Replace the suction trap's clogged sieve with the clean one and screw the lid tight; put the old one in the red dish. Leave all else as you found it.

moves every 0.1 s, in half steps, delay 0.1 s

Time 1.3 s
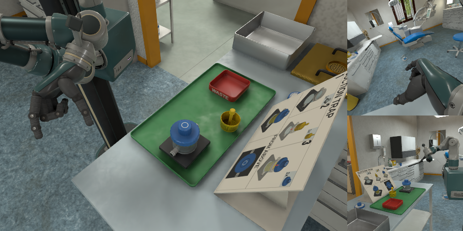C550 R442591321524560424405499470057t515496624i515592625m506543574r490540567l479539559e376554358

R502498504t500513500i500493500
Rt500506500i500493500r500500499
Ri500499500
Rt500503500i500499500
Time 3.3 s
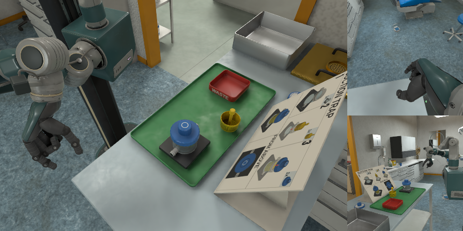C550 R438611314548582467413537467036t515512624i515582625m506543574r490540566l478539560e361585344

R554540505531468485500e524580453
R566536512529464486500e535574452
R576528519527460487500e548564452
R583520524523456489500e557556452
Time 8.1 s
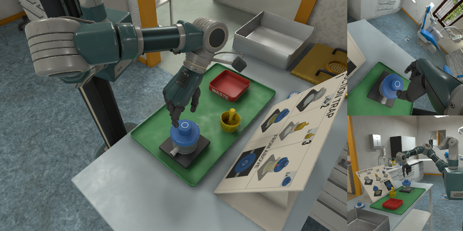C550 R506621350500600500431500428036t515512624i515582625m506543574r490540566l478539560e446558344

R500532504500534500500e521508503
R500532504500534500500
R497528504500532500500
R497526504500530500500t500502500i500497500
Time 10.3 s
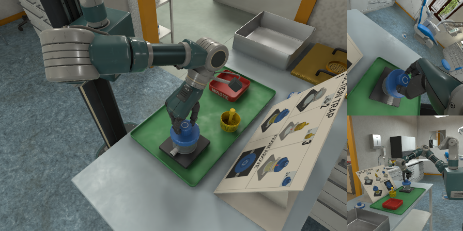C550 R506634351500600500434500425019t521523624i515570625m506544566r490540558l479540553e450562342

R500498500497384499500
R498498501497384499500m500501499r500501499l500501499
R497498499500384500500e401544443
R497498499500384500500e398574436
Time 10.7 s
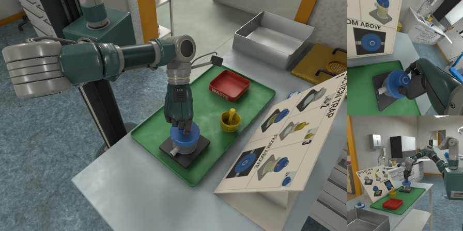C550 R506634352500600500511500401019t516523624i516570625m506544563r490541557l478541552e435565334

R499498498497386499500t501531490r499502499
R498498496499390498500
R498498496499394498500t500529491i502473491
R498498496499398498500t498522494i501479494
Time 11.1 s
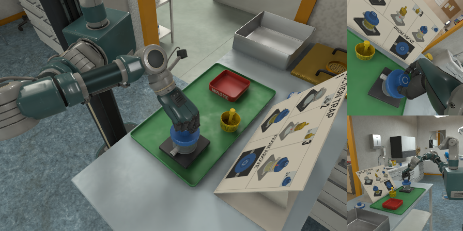C550 R506634352499600500580501440020t517522624i517570625m506545563r490543556l478542551e415580323

R498498496499402498500t497517496i501484496
R498498496499418498500t495513497i502488497e470536492
R500498496501450497500t495509498i502490498
R500498496501480497500t494509498i501490498
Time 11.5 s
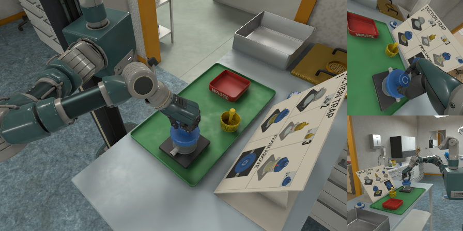C550 R506633352499600499600501504020t519523624i515571625m506545563r490543555l478542551e406592319

R500498496502494499500t494511498i501488498
Rt495515496i501484496
Rt497516496i502483495
Ri502483496
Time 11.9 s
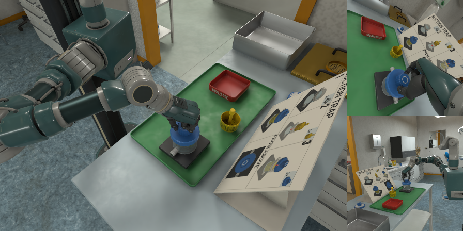C550 R506633352500600500599500514021t517522624i516571626m506545563r490543555l478542551e405593319

Rt497515497i502484496
Rt497517496i501482496
R499500503500500500500i501481495
hold
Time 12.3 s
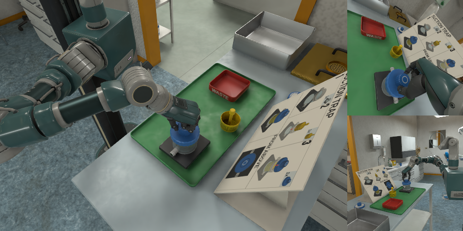C550 R506633352500600500599500514020t517523624i516571626m506545563r490543555l478542551e405593319

hold
hold
R499498503500500500500
hold
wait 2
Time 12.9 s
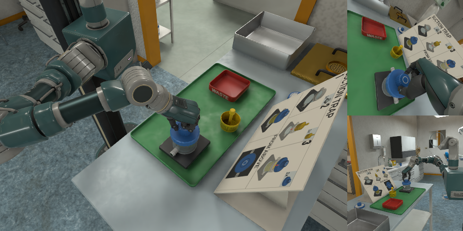C550 R506633352500600499599500515020t516523624i515571625m506545563r490543555l478542551e405593319

R499498503500500500500
hold
hold
hold
R499498498500506500500t499515497i502484496
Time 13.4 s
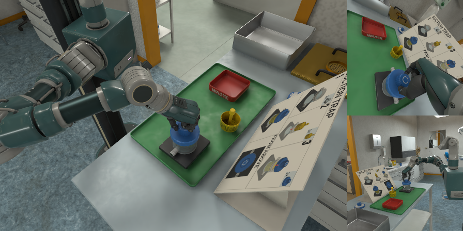C550 R506633352500600500599500515020t515523624i515571625m506545563r490543555l478542551e405593319

R500498496500516500500t500506499i501493499
R500498496499546503500t500499500i500501500
R501498497499576503500t500499500
R500500500500598500500t499498500i499502500
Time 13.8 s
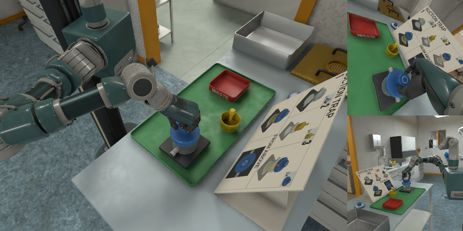C550 R506633351499600499600501492023t516521624i516573626m506545563r490543555l478542551e406592319

R499498503499606498500t499499500i499502500
R501498506500610500500t501496500i500504500m500500501
R502498508500612500500m500499505r500499502l500500503
R501500506500614500500t501497500m500500506r500498506l501498505
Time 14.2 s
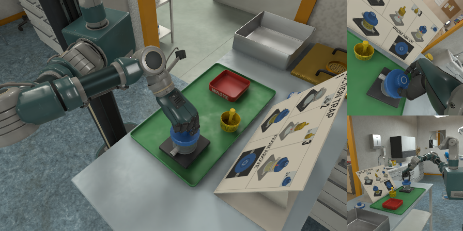C550 R506633351500600500567500426028t515518625i515576626m506545563r490543556l478542551e417581322

R500500504500616500500t500499500i500501500m500500506r500498505l501497506e601436553
R498500505501616502500m500500506r500498507l500498503
R498498505499616503500m500499505l500500502e589466550
R498500505502616504500r500500504l500500502
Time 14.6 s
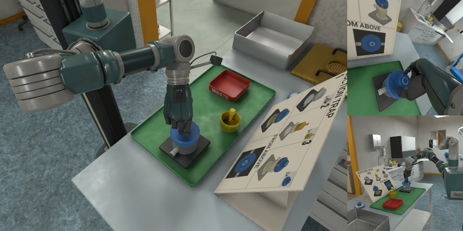C550 R506633351501600500490500400030t515516624i516577626m506544571r490540563l478539557e438568332

R500500504501614502500t500502500i500499500m500500502l501499503e566494535
R499502503501614502500t500505500i500495500l501499502
R497500504501614502500t500505500r500500501
R499500503503586501500t500505500i500495500e523508507
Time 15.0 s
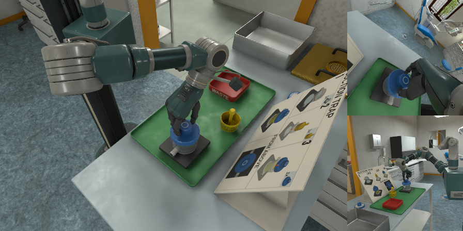C550 R506633351500600499420500440026t515518625i516575626m506544574r490541566l479539559e451566339

R499500503500542500500t500502499
R497498504500482500500t501509498i501489498m500500498r500500498l500501499
R498498505500426500500t501516496i501482495m500500497r500500497l501500497
R498498505500394500500t501520496i502480495m500500497e467494487
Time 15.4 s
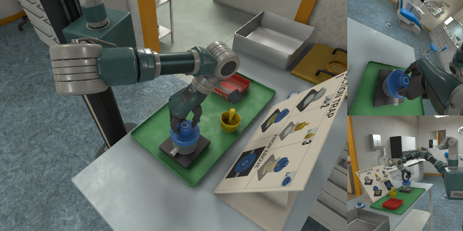C550 R506633351500600499412499453022t517521624i516572626m506544573r490540565l479539559e454567340

R498498505499384498500t499520496i502480495m500500497r500500497l501501497
R498496505497384499500m500500497r500500497l501500497
R498496505497384499500t498518496i502482495m500500497e431510463
R497498504498382501500t497516496i502484496m500500497r500500497l500500498
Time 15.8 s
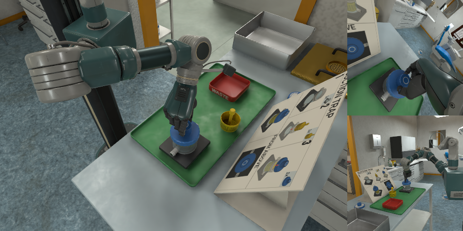C550 R507633351500600500473500404021t518522624i515571625m506544569r490540561l479540555e445567336

R497498504498382501500t497513497i502487497m500500497l500500498
R497496504497382499500t496511498i501488498m500500497r500501497e398552450
R496496502497384499500i501489498m500500497l500501498
R496496502497384499500t497510498m500500497r500501498
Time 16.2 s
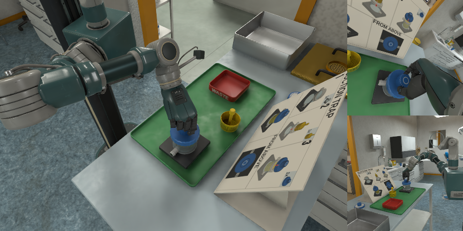C550 R507633352499600500553500415021t517521624i516571626m506544566r490541559l479539553e428573327

R496498502499386498500t497509498i501490498m500501498r500501498e406582466
R496498500499392498500t497508498i501491498l500501499
R496498500498398496500r500501499
R498496501498410496500t497504499i500494499
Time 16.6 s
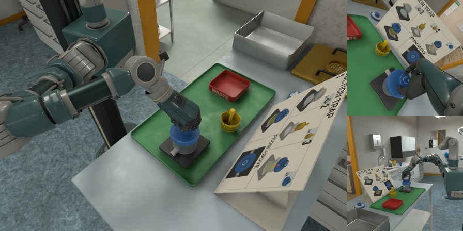C550 R506633352499600500597501477022t517522624i516572626m506545563r490542557l478541551e410588320

R500496500498442496500t500501500i500498500
R500498500499484498500t500499500i499500500r500499501l500499501
R500498500499536498500t500499500i500501500e500484504
R500498500500574500500t499498500i500502500
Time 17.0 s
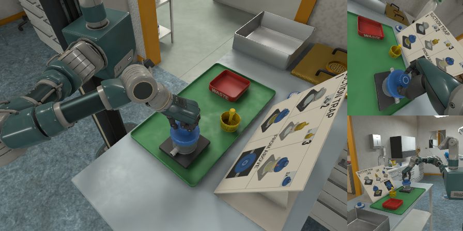C550 R506633352500600500600500506024t517520624i516574626m506545563r490541557l478541551e406594319

R499498503500594500500t499497500i500502500
R499498503500602500500t500496500i501504500e558440519
R502498504500608500500t499497500i500503500m500499504r500500502l501500502
R502498504498612501500m500500506r500498503l501499505e593422537
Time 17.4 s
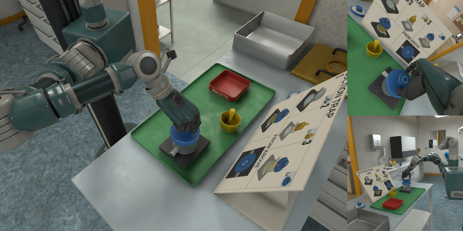C550 R506633352500600500581500442029t517517624i516577626m506545563r490541557l478540552e413584321

R502500504498614501500m500500506r500499506
R499498503498614501500t499500500m500500506r500499504e600440549
R497500504501614502500m500499505l500500502
R497500504501614502500i499500499m500499504r500500502l500500502e587472547
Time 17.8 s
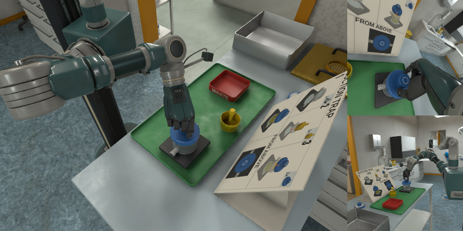C550 R506633351501600500513500401030t516516624i516578626m506544571r490540563l479539557e433570329

R499500503501616502500
R499498503501616502500i500499500m500500501r500501503l500500502
R499500503501614502500t500505500i500496500e554502525
R499502503501614502500
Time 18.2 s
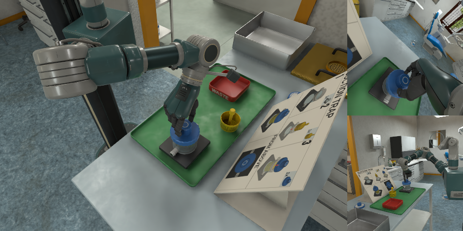C550 R506633351500600500435500424029t515516624i515577625m506543574r490540565l479539559e449566337

R499498503500586500500i500495500
R499500503500540500500t500501500i500499500
Rt500504499i501495499r500500499
Rt500512498i501488498m500500497r500500497l501500498
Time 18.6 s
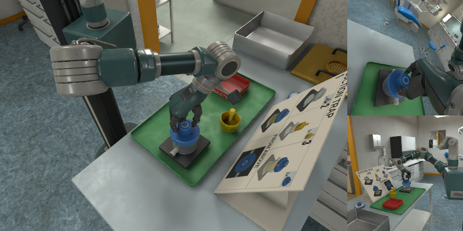C550 R506633351500600499407500463023t515520624i515573625m506543574r490540566l478539559e454567340

R499498503t501519496i502481496
R499498503500474500500i502482496m500500497r500500497l501500497
R499498503500434500500t501520495i502480495m500500497r500500497e486492498
R499498503500404500500t501518495i502482495m500500497l500500498
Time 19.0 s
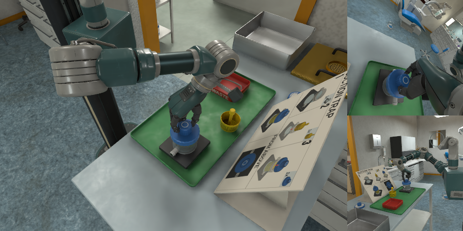C550 R506633351500600499412500452020t516523624i515571625m506543571r491540563l479539557e454567339

R499498503497392499500t501517496i502484496m500500497r499500497l500500498
R497498504497388499500t500514497i502486497m500500497r499500497l500500498e445502473
R498498505498386501500t500513497i502487497m500500497l500501498
R499498503498384501500t500512498i502488498m500500497r500501497l500501498
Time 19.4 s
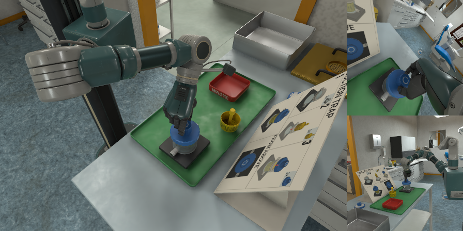C550 R506633351500600499472499404020t516522624i515571625m507543567r490540559l479539554e446566336

R499498503500384500500t499511498i501489498m500500497l500501498e408534452
R497498504499386498500m500501498l500501498
R497498504499386498500t499510498i501490498r500501499
R499498503500388500500t498509498i501491498m500501499l500501499
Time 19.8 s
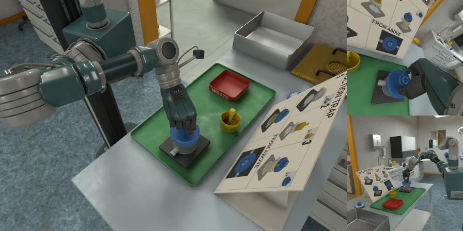C550 R506633352500600499552500415020t516522624i515571625m507544564r490541557l478541552e428573327

R498498501500390500500t498507499i501493499r500502499e406576468
R498498501499394498500t498506499i501494499m500500501r500501500
R498498501499398498500l501500501
R498498501502410499500t499504499i501495499r500500501
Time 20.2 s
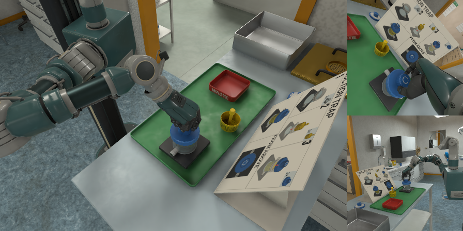C550 R506633352500600498597500477021t516522624i515572626m507544564r490543556l478542551e410588320

R500498500502442499500t500501500i500498500m500500499l500499500
R501498502502482499500t500499500i499500500r500500499l500500499
R499498503502532499500t499498500i499501500r500500499e500488504
R499500503503574501500t499498500i500502500
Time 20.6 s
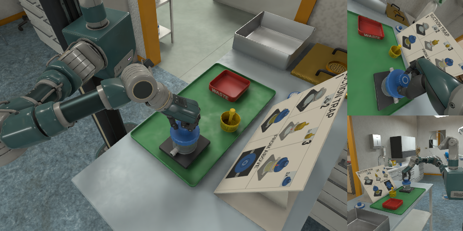C550 R506633352500600499600500508023t517521625i515573626m507544563r490542557l478541551e406594319

R499500503502596499500t500498500i501503500
R502500504500602500500t500496500i501504500m500500502r500499502l500499501e554440514
R502500504500606500500t499497500m500500506l501497503
R500498504500610500500m500498507r500498506l500498505e589422537
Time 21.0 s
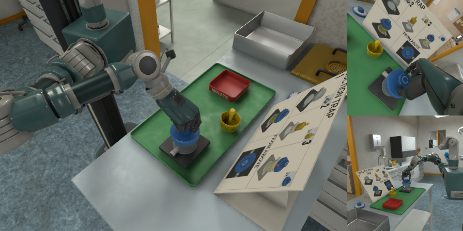C550 R506633352500600500582500443028t516518624i515577626m507544564r490542557l478541552e412585321

R499500503501614502500m500499507r500499504l500499503
R499498503501616502500i500499500m500500505l500500502e600438549
R499500503501616502500m500501504r500500502l501500502
R499500503501616502500
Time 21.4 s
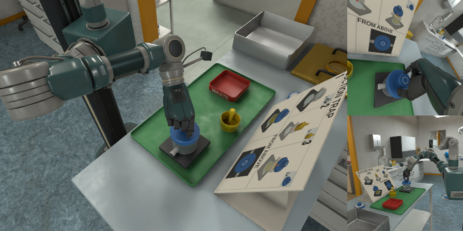C550 R506633352501600500515499401029t515516625i515578626m507543572r490540562l478539556e432570329

R499502503501616502500r500500502e577484540
R499500503501616502500r500500502l500500502
R499500503503614501500t500505500i500494500r500500503l500500503e552500526
R498500501503614501500l500500502
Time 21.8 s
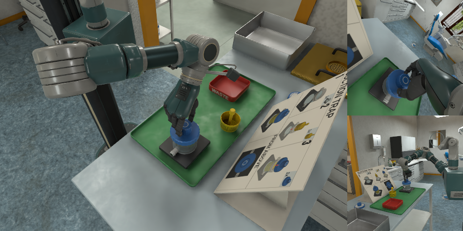C550 R506633351500600499437499422029t515516625i515577626m507544574r490540564l479539558e448566338

R498498501501592502500t500505500
R499498503500552500500t500501499i500497499
R498500505500496500500t501508499i501490498m500500499r500500499l500500499
R498498505500438500500t501513497i501485496m500500497r500500497l501500497e486492498
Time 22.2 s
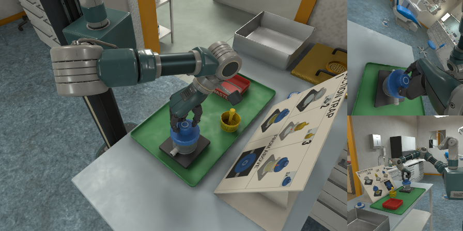C550 R506633351500600499406500465024t515520624i516573626m507544574r490540566l479539560e454568340

R498498505500400500500t501512498i501487497
R498498505499386498500t499513497i501486497m500500497r500500497
R498496505497382499500t498515497i502484497m500500497r500500497l501500497e444500472
R498496505497382499500t498517496i502482495m500500497
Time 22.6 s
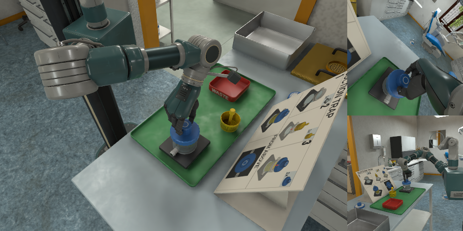C550 R506633351500600500450500413022t518521624i515571625m507544570r491540563l479539557e449567337

R498498505498382501500t498519496i503481495m500500497r499500497
R497498504498384501500t497517496i502482495m500500497r499500497l500500498e410534452
R497496504497384499500t497515497i502484496m500500497l500500498
R497496504497384499500m500500497r500501497
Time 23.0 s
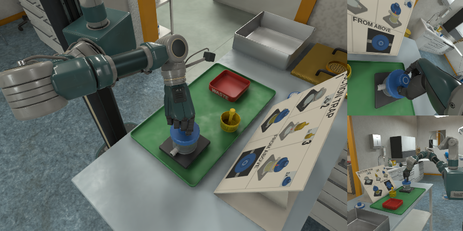C550 R506633352499600500530500405022t517521624i516571625m507544567r490540559l479539554e434570330

R496496502499384498500t498514497i502485496m500500497l500501499e394576456
R496498502499386498500t497513497i501486496m500501498l500501499
R496496502497390499500t497512498i501487497m500501498r500501499
R498496501497396499500i502486497r500501499l500501499
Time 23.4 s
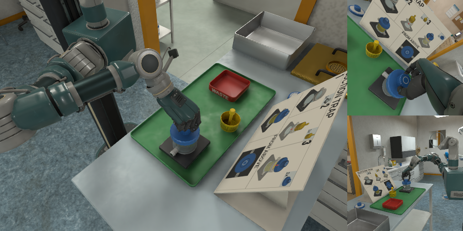C550 R506633352499600500590501457022t517521624i515572625m507544563r490541557l479540552e414584321

R498496501499406498500t498510498i502488498
R498496501500436496500t499504499i500496499m500500501e476526496
R500496500500468496500t501500500i499500500r500499501l500499501
R500496500499488498500t500499500i499501500
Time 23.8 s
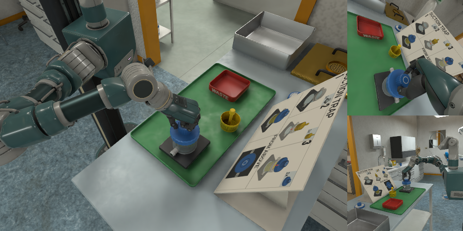C550 R506633352500600499599500510023t517521624i515573625m507545563r490542557l478541551e406593319

R500498500t500498500i500502500
Rt499497500i500502500
Rt499497500i500503500
hold
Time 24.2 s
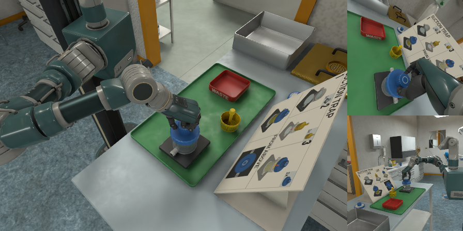C550 R506632352500600499599500513027t517518624i515575626m507545564r490541558l478540552e406593319

R499498503500506500500m500499505r500500502l501499502
R499500503500538500500t499499500m500500506r500501504l501499505
R499500503500572500500m500500506r500500505
R500498504500594500500t499500500m500500506
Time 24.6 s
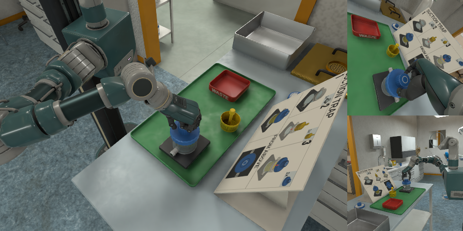C550 R506633352500600500600500495029t516517624i515577626m507544568r490541560l479539555e406593319

R500498504500602500500t499500500l500500502e553438517
R502498504500606500500m500499503r500500502l500500502
R500498504500610500500m500499502e586422536
R499498503500614500500r500500502
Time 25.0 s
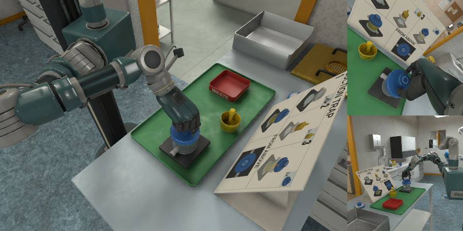C550 R506632352500600500571500430029t515516624i515577626m507544573r490541564l479539558e416581322

R499498503498614501500r500500502l500500501
R499500503499614503500e598452550
R499500503501616502500
R499500503501616502500
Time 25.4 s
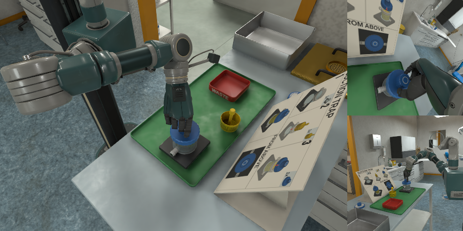C550 R506632351501600500497500400029t515516624i515577626m507543574r490541566l479539559e436569331

R499500503501616502500e568492536
R499500503501614502500t500505500i500494500
R499498503501614502500
R498500501501596502500t500505500e527508509
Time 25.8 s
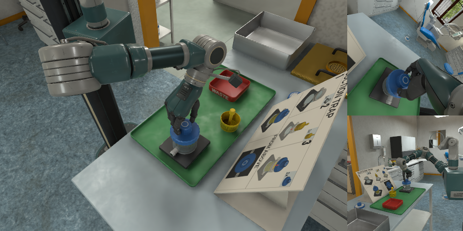C550 R506632351500600499424500435026t515518624i515575626m507543574r490541566l479539560e450566339

R498500501500556500500t500501500
R500498504500502500500t500507499i501492498m500500498r500500499l500501499
R498498505500442500500t501515497i502484496m500500497r500500497l501500497
R500498504500402500500t502519495i503480494m500500497e472494489
